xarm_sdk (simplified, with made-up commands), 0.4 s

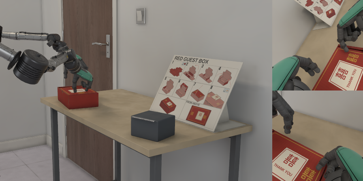R 536 131 839, -10 40 -91, 97 24 0, 26, tips 15 19 125, 15 76 126, 7 44 74, -10 40 66, -21 39 60. L 535 275 886, 3 -8 -100, -88 46 -7, 80, tips 15 3 125, 23 -90 125, 6 -93 125, -10 -40 66, -21 -39 59. Base. Camera 223 -1541 1146, 33 93 -18, 94 -33 1
right.set_servo_cartesian([536.1, 130.7, 839.3, 179.8, -24.5, 103.8])
right.set_gripper_position(232)
right.move_thumb(15.0, 19.0, 124.7)
right.move_index(15.1, 76.5, 125.5)
right.move_middle(6.6, 43.9, 74.1)
right.move_ring(-9.8, 39.9, 66.0)
right.move_little(-21.1, 39.2, 59.8)
left.set_servo_cartesian([534.8, 275.3, 886.4, -176.1, -3.2, -117.8])
left.set_gripper_position(707)
left.move_thumb(15.1, 3.4, 125.0)
left.move_index(23.4, -90.3, 125.2)
left.move_middle(5.9, -92.6, 125.0)
left.move_ring(-9.7, -40.2, 65.9)
left.move_little(-21.4, -39.2, 59.4)
base.move(0.0, 0.0, 0.0)

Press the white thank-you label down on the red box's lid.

right.set_servo_cartesian([536.4, 130.1, 838.9, 179.7, -24.6, 103.6])
right.set_gripper_position(103)
right.move_thumb(15.4, 31.1, 122.3)
right.move_index(15.7, 62.7, 123.1)
right.move_middle(6.3, 43.9, 72.6)
right.move_ring(-9.8, 40.1, 64.5)
right.move_little(-21.3, 39.2, 58.1)
left.set_servo_cartesian([562.3, 229.9, 858.8, -176.4, -2.3, -124.5])
left.set_gripper_position(682)
left.move_thumb(15.2, 8.3, 124.5)
left.move_index(23.4, -83.2, 125.2)
left.move_middle(5.9, -84.4, 125.0)
left.move_ring(-9.8, -40.2, 65.2)
left.move_little(-21.2, -38.7, 59.7)
